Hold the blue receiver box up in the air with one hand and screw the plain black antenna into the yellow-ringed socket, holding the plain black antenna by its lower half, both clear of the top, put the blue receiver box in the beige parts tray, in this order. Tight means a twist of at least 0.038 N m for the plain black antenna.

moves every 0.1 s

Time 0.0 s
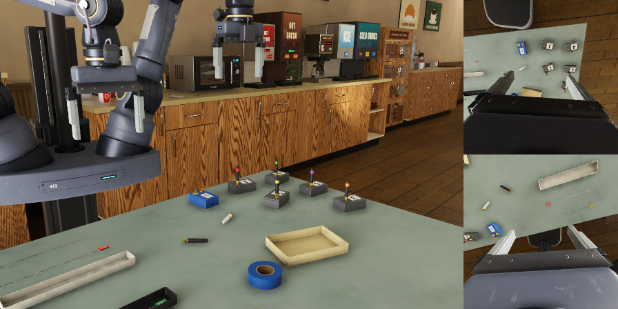C515 R438538432500600500415500447110e365456449 L503514495500600500585500553110e452450555

R499499500500500500460 L499499500500500500460
R501502500500498500460 L498502500500500500460
R506506500500495500460 L496507498500499500460
R518517500500486500500 L491521494500497500464
R534530499500474500460 L485539488500496500500
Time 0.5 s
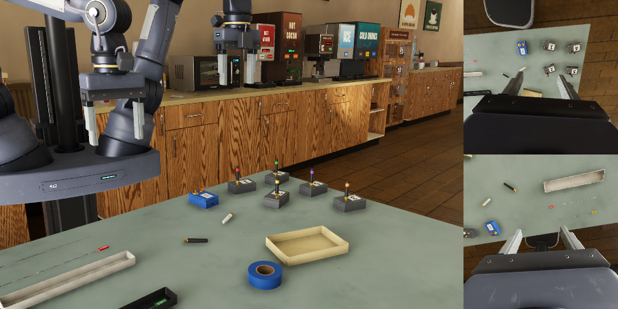C515 R443542432499600500423500436073e369458447 L501520493500600500583500556065e453450555

R547543497500464500460 L481553484500494500500
R556550497500458500460 L478562481500493500500
R557553497500458500460 L477565481500492500500
R556554498500458500469 L475567481499492500500
R546552498500465500500 L476566482499493499500
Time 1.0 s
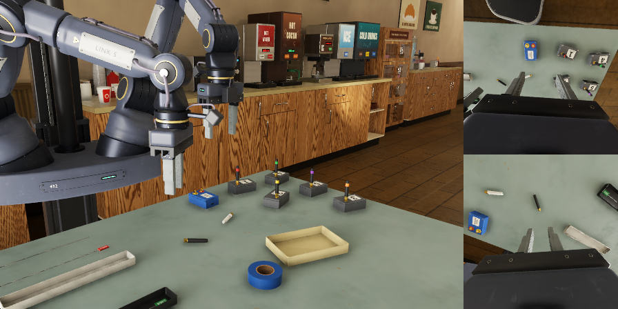C515 R472569430498600500485500401030e396482440 L490553484500600500575500566065e460451544

R531547498500475500500 L478564483499493499500
R516535499500486499500 L483559486500495500500
R506522499 L488554491500497500500
R501508500 L494538496
L497519499499499500500
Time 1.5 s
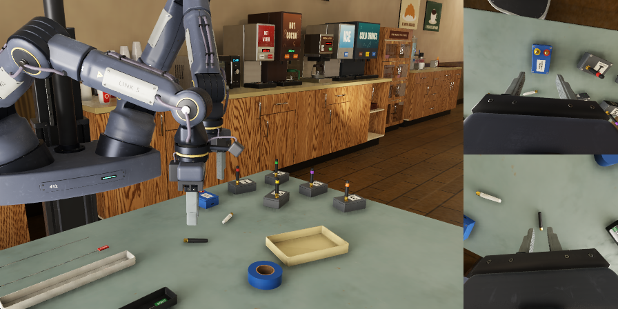C515 R478582429498600500502500400027e406496440 L484579478500600501571500570065e470457524

L499507500
R499499500
hold
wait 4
R498498500 L498498501
hold
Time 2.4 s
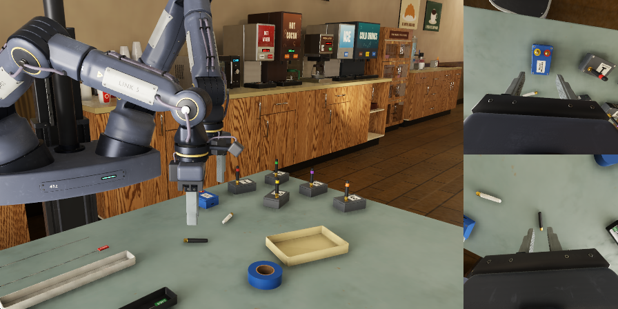C515 R478582429498600500502500400027e406496440 L484580478500600500571500571065e471458523

R498498501
R498499501
hold
R499500500
R499502500 L498502500
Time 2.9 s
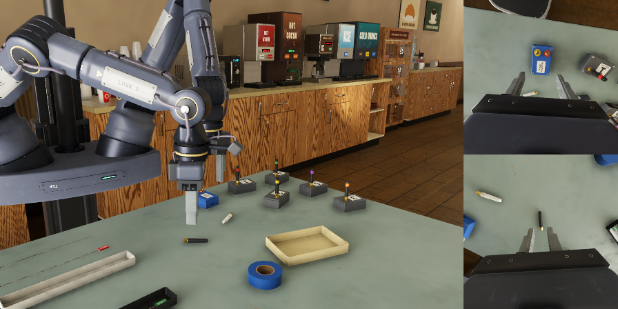C515 R478582430498600500502500400027e406496440 L484580478500600500571500571065e471458523

R498505500 L498506500
R498513500 L498513500
R498520500 L498520500
R498524500 L499524500
R498523500 L499522501
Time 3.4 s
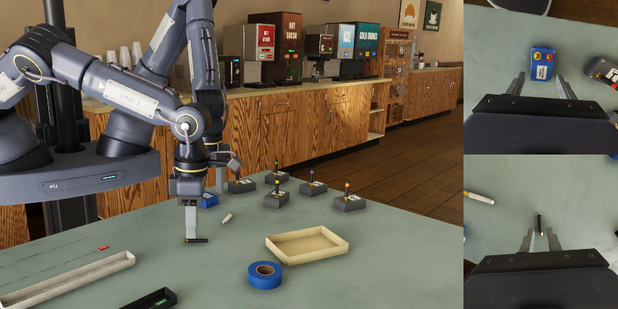C515 R477590429498600500502500400027e407499439 L483589478499600500571500571065e474462517

R498516501 L499516501
R499508501 L499508500
L499502500
R499500500
hold
R499499500500500500474 L499499500500501499460
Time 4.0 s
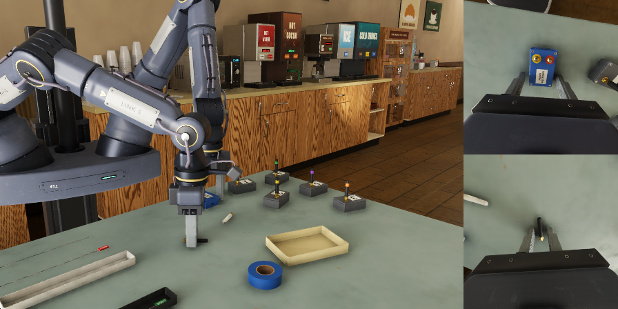C515 R477594429498600500502500400027e408502439 L483592478500600500571500571065e476464514

L499499500500501499460
L499499501500500500460
L499499501500500500460
L499499500500500500460
L498499500500500500490
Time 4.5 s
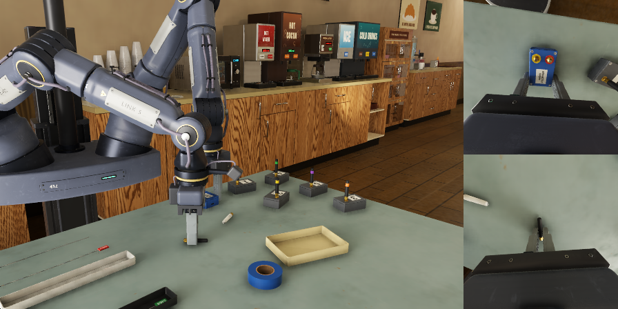C515 R478594429498600500502500400008e408502439 L484592478500600500571500570044e475464514

L498499500500500500490
L499499500500500500490
hold
hold
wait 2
R498494501 L499496501
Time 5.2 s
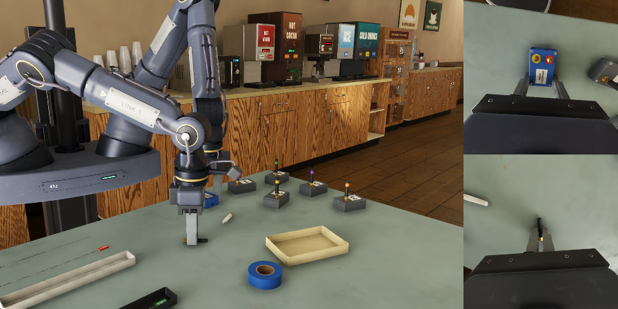C515 R477594429498600500502500400008e408502439 L484592478500600500571500570044e476464514

R498486501 L499490501
R499468500 L498477500
R499452500 L498464498
R497437497502499499500 L496454491500500502500
R493431494505498497500e479474493 L494452481500499506500
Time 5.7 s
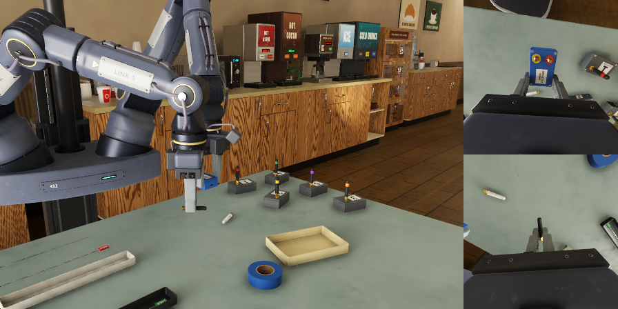C515 R477576429499600501502501400008e404493440 L483579477499600500571501570044e471458523

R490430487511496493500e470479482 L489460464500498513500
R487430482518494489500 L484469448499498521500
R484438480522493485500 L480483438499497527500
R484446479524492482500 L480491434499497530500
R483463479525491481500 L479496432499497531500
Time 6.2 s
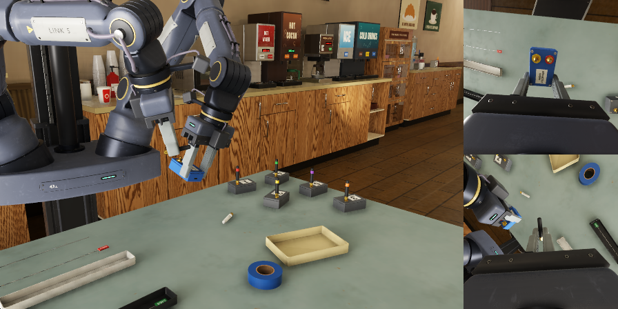C515 R470541420520592535518531407008e386485428 L475565448459591499561529573044e478466514

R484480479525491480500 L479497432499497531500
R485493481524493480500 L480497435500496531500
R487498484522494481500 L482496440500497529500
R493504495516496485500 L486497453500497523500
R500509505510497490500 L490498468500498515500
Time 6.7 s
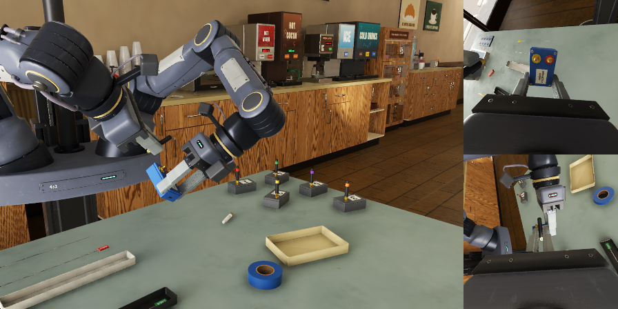C515 R465539412539564566541552425008e374498413 L467563419422562496538553576044e488494491

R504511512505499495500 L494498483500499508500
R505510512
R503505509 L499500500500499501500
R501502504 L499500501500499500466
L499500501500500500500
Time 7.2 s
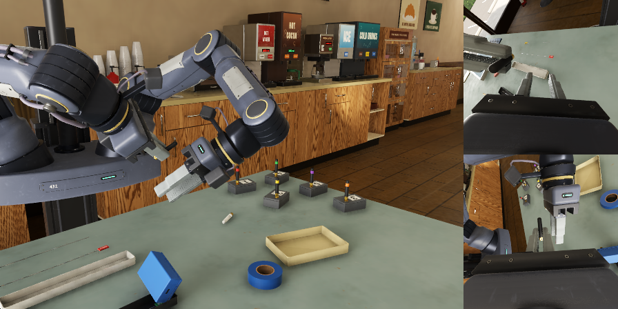C515 R467543416540561568542554427008e374501412 L466563416419558495535555576034e488500488

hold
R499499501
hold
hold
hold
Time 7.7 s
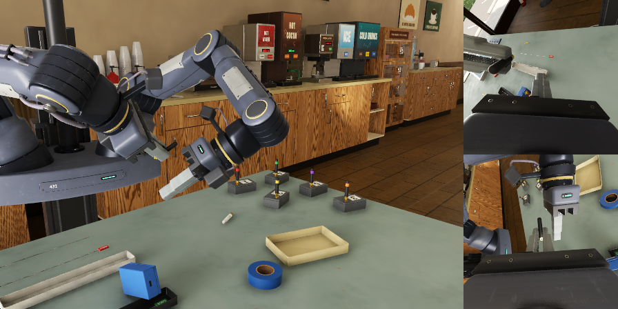C515 R467543416540561568542554427008e374501412 L466563416419558496535555576000e488500488

hold
hold
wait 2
R495499497499500501500 L499500499501497499540
R490498492497500502500 L498501495502493499540
R478495480493500504500 L496504488504484498540
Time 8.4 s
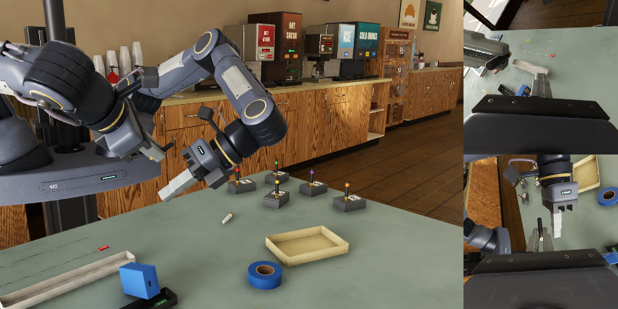C515 R465542414539564566541552426008e373500412 L465564414420559491530553579006e488499488

R466493469489500506500 L494507481507476497540
R457491460486500508500 L493510476509468498540
R452490456485500509500 L493510473509464499540
R451490455485500509500 L495510473508463501540
R453490457485500509500 L495510473506463503533
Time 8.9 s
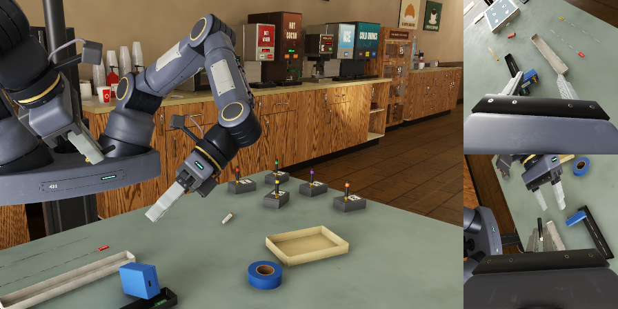C515 R443538392529583548535538414008e365491413 L462569401435564458480539590078e486491491

R460491463487500508500 L495510473505462506500
R470493472490499506500 L495509474504463507500
R482496484494499504500 L496508477502467507500
R492498494 L496507481501473507500
L498504489500483505500
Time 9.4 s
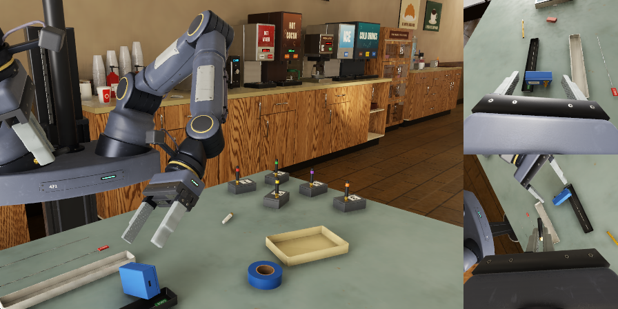C515 R432535382522590538533530410008e363488414 L460574389460560431431529566090e485489491

L499501495500492503500
hold
L499499501499499500500
L499499501
hold
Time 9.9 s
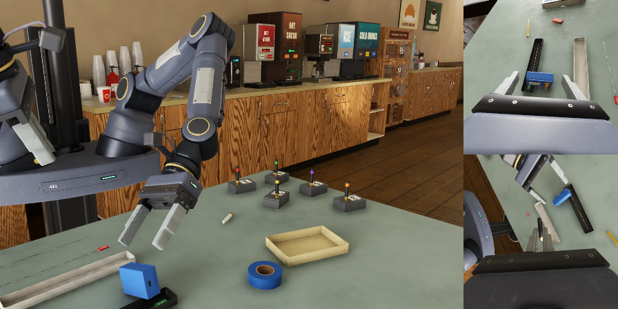C515 R432535382522590538533530410008e363488414 L460574389462559429427528563090e486490492

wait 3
R500500502
hold
hold
L500499501
hold
L500500501
L500503500
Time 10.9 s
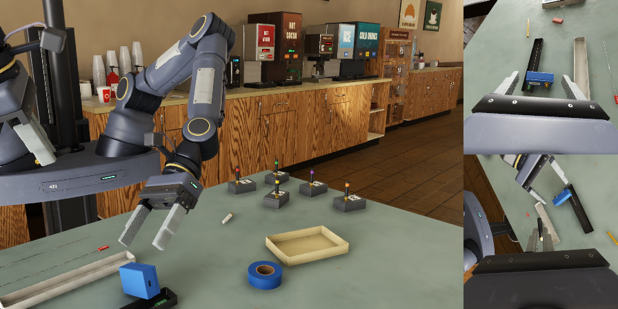C515 R432536382522590538533530410008e363488414 L461574389462559429428528563090e486490492

L499509496
L498517491
L498523488
L498526488
L499521490
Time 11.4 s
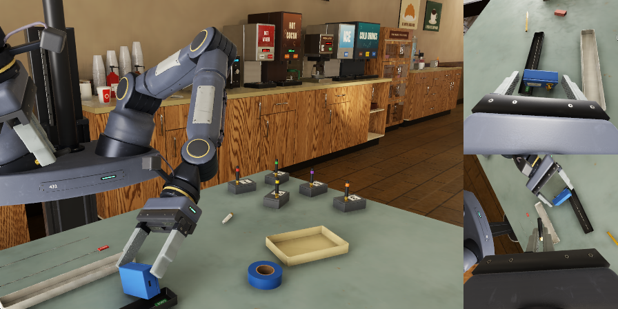C515 R432536382522590538533530410008e363488414 L460584383462559429428528563090e486498486

L499513494
L499505497
L499501500
hold
hold
L500499501500501500460
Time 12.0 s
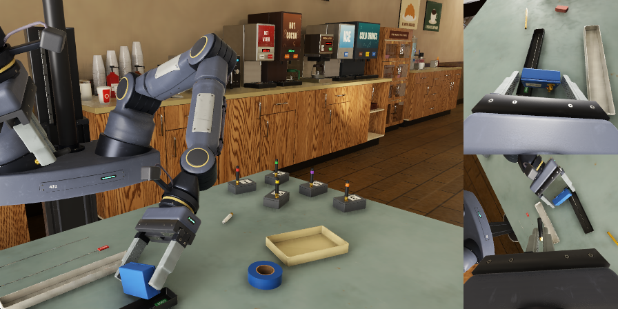C515 R432536382522590538533530410008e363488414 L460587382462559429428528563090e486502484

L500499501500501500460
L500499501500500500460
hold
L499499501500500500460
L499499501500500500460
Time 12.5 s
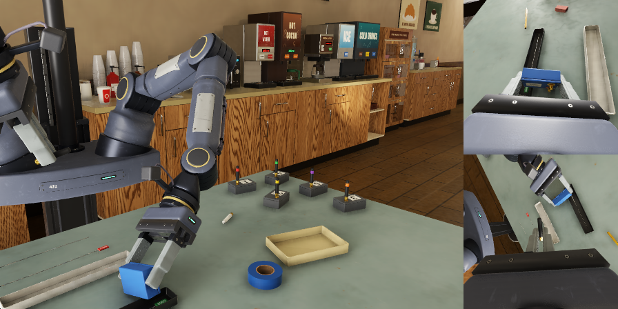C515 R432536382522590538533530410008e363488414 L460587382461559429428528563070e486502484

L499499501500500500490
L500499501500500500490
L500499501500500500490
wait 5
L500496501
L500491501
L500482501
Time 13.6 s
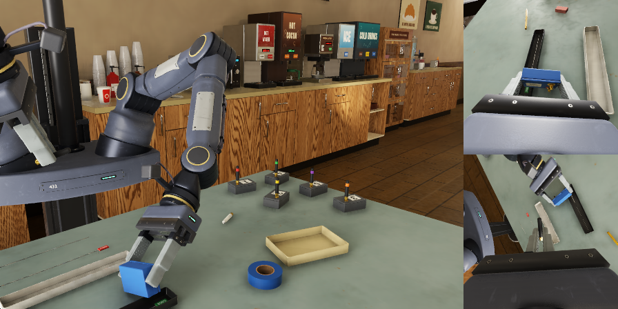C515 R432536382522590538533530410008e363488414 L460586382461560430428528563069e485500484

L500474502501500499500
L502474507505499496500
L505480513509499492500
L510491520515498487500
L514501526520497484500
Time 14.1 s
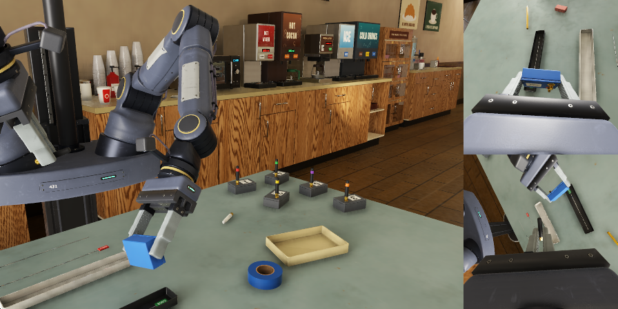C515 R432536382522590538533530410008e363488414 L462576387469571437430527566069e473484484

L515505530522497482500
L517506532524497481500
L518505532524497481500
L518504532524497481500
L517504533524497482500
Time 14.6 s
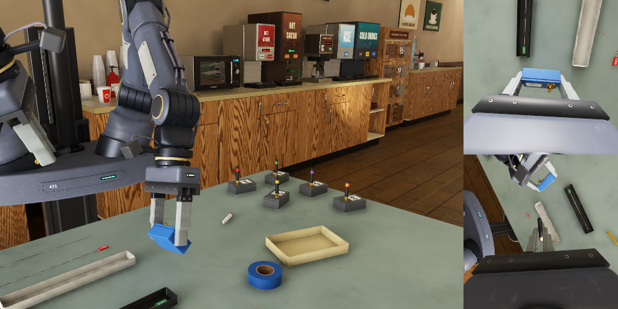C515 R432536382522590538533530410008e363488414 L471579402498595470434521572069e445475476

L517504533524497482500
L517503533524497482500
L517503533525497482500
L516502533525497482500
L516501533525497482500
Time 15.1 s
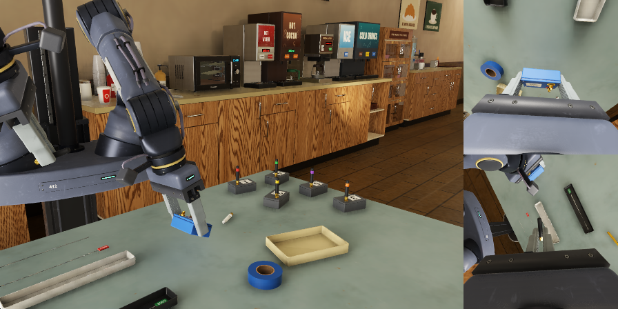C515 R432536382522590538533530410008e363488414 L479580418529595512435510575069e426484468

L515502532524497483500
L514507530522497485500
L510515522516498489500
L507522515511499493500
L504524508
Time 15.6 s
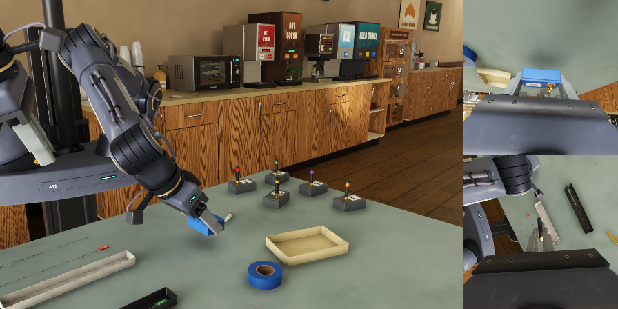C515 R432536382522590538533530410008e363488414 L485586430547577542433501574069e419499461

L501521504
L500514501500500500500
L500508500
hold
hold
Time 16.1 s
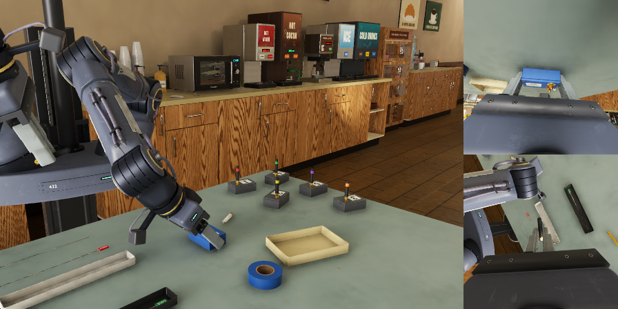C515 R432536382522590538533530410008e363488414 L486593431548576544433500574069e420504459

hold
L500499501500500500512
hold
L500500502
hold
L500499501
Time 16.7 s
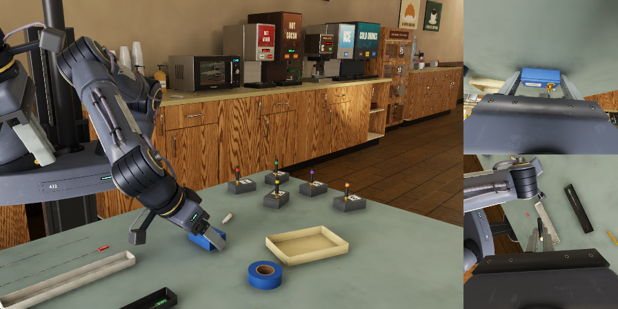C515 R432536382522590538533530410008e363488414 L486593431548576544433500574082e420504459

L500495501
L500490501
L500479501
L500470501500501501500
L501467501500504504500
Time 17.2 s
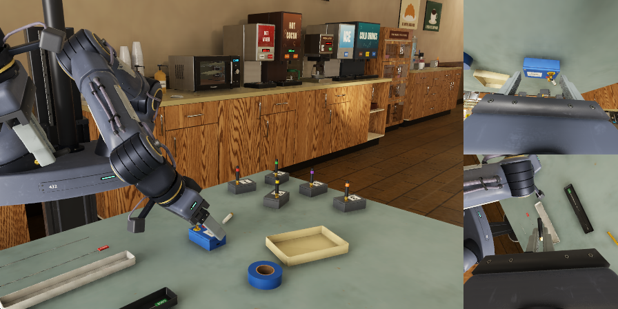C515 R432536382522590538533530410008e363488414 L486585431548576543433500574081e419499461

L501474501502509509483
L502485499503518516500
L503496498504526522500
L503501498503532525500
L503502498502535526500
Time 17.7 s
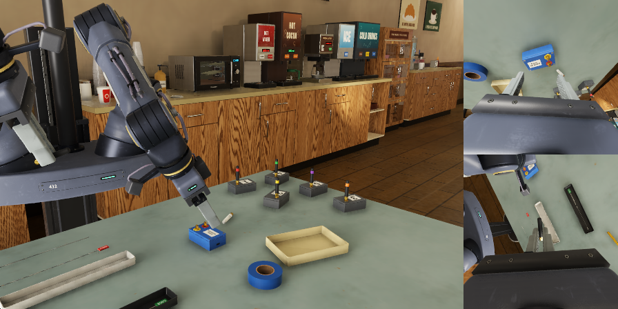C515 R432536382522590538533530410008e363488414 L486579430537587532466480592064e429486467

L503501497500537525500
L503501497499538523500
L502501497497539521500
L502501497495539520500
L502501497493539518500
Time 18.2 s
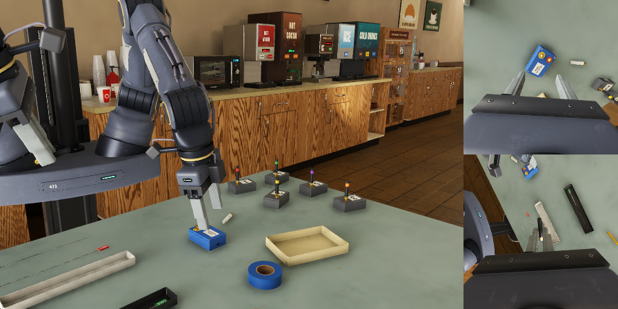C515 R432536382522590538533530410008e363488414 L488580428514598512539483591065e450476477

L502500497493536515500
L501500498494527510500
L501499499495518506500
L500499501497508503500
hold
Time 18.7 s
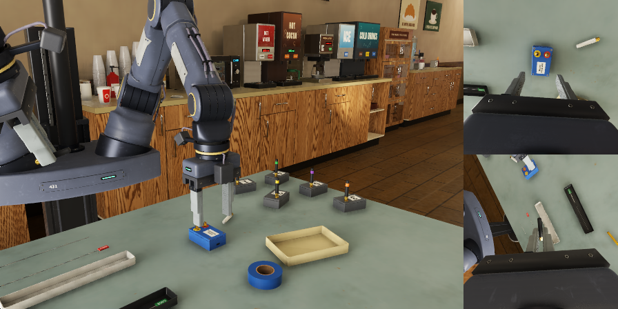C515 R432536382522590538533530410008e363488414 L489580426500600500574500567064e462474485

hold
hold
L500502500
L499505500
L499513501
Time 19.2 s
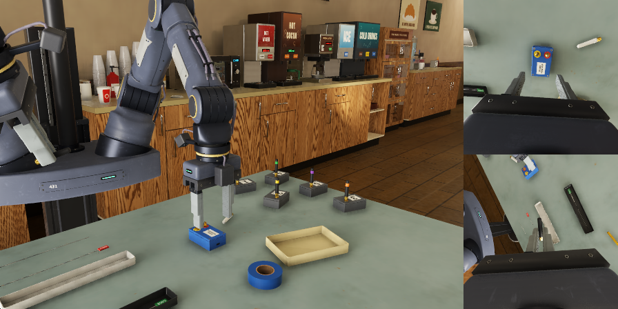C515 R432536382522590538533530410008e363488414 L489581426500600500574500567064e463475484

L499520501
L500524501
L500523500
L500516501
L499509501
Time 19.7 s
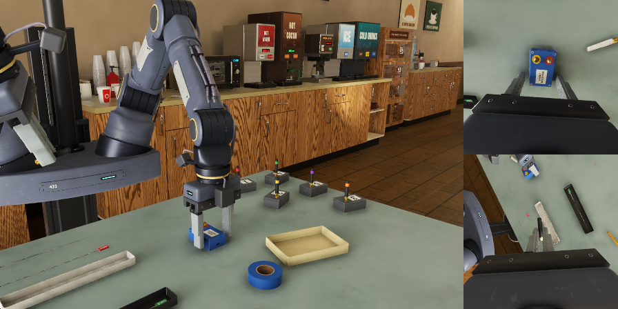C515 R432536382522590538533530410008e363488414 L489592426500600500574500567064e464481480

hold
L500500501
hold
L500499501500500500460
L499499501500500500460
L499499501500500500460
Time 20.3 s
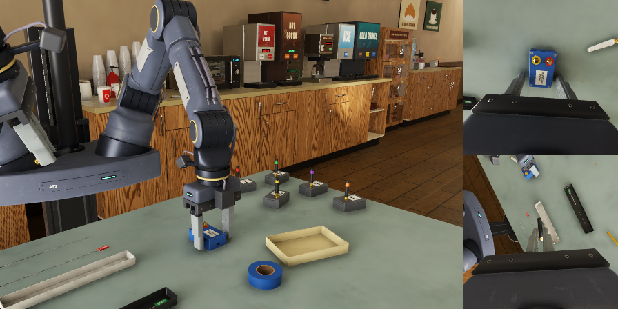C515 R432536382522590538533530410008e363488414 L489592426500600500574500567064e464481480

hold
L500499500500500500460
L500499500500500500460
L500499501500500500490
L500500502500500500490
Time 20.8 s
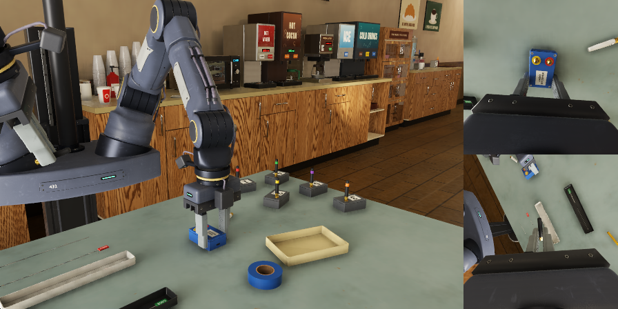C515 R432536382522590538533530410008e363488414 L489592426500600500574500567044e464481480

L500499501500500500490
hold
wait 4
L499496501
L499491501
L499478501
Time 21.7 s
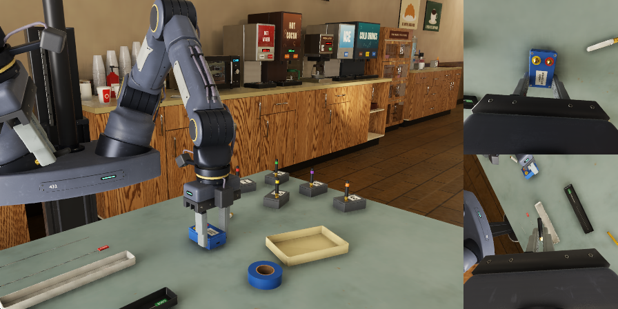C515 R432536382522590538533530410008e363488414 L488591426500600500574500567044e464480480

L499466501
L496457498500500502500
L490457494500501506500
L480461487499501513500
R500499502 L471472483498502521500
